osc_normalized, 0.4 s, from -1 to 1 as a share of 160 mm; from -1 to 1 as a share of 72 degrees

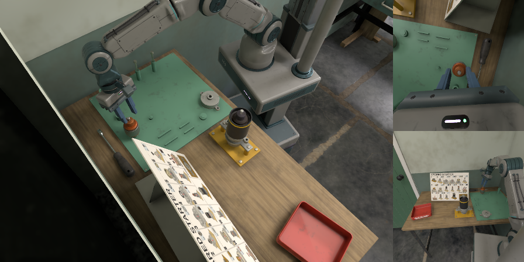R 656 144 135, -12 23 -97, 88 47 0, 36. Camera 701 711 910, -24 -46 -86, -90 44 1

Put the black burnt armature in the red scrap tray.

[-0.367, 0.210, 0.261, -0.032, -0.010, -0.037, 0.35]
